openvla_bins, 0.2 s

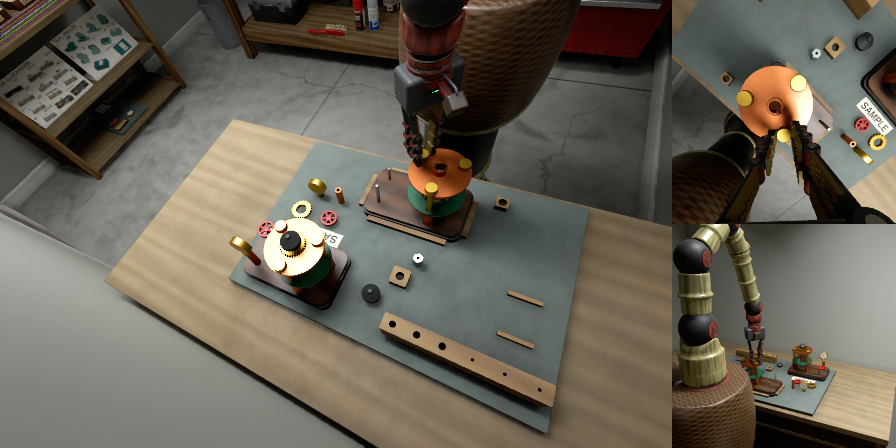R 166 -143 613, 18 48 86, -92 39 -2, 22. Base. Camera 668, -19 -49 -85

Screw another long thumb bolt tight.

128 128 128 140 159 182 25 128 128 128
